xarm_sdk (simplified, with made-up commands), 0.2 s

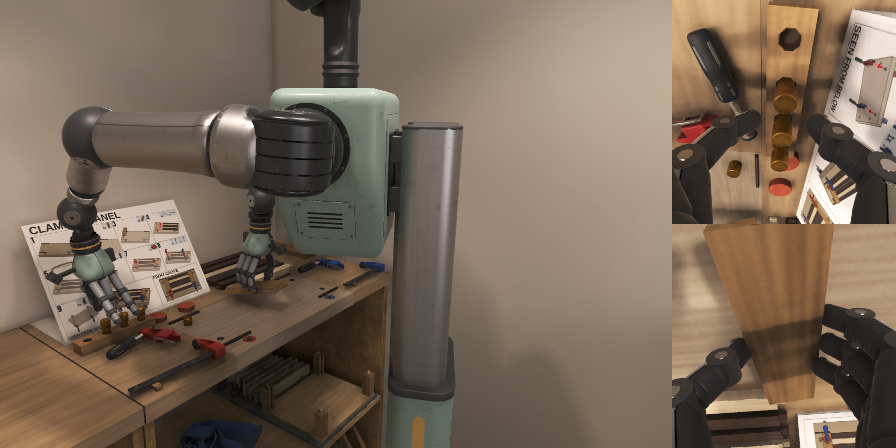R 343 -313 935, 7 0 -100, 40 92 2, 49, tips 0 -33 145, 23 33 147, 0 34 147, -23 29 146. L 617 -38 949, -6 -12 -99, 91 -41 -1, 33, tips 0 26 145, 23 -102 130, 0 -25 147, -23 -98 133. Base. Camera -119 852 1413, 20 -95 -24, -98 -21 1
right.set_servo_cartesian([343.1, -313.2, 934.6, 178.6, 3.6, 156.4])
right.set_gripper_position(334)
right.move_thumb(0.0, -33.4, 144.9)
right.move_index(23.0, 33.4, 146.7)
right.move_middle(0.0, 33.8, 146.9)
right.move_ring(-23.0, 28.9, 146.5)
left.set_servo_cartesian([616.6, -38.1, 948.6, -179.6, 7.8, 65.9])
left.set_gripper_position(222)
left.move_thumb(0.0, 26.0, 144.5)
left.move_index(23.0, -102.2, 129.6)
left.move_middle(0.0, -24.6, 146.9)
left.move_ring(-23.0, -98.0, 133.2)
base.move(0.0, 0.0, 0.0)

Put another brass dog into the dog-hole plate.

right.set_servo_cartesian([343.4, -312.8, 935.1, 178.7, 3.6, 156.5])
right.set_gripper_position(230)
right.move_thumb(0.0, -18.4, 141.9)
right.move_index(23.0, 23.0, 144.7)
right.move_middle(0.0, 22.4, 144.9)
right.move_ring(-23.0, 23.6, 145.3)
left.set_servo_cartesian([616.9, -38.1, 943.2, -179.6, 7.8, 66.0])
left.set_gripper_position(219)
left.move_thumb(0.0, 26.5, 144.5)
left.move_index(23.0, -102.5, 129.5)
left.move_middle(0.0, -24.5, 147.0)
left.move_ring(-23.0, -102.0, 128.8)
base.move(0.1, -0.1, 0.0)
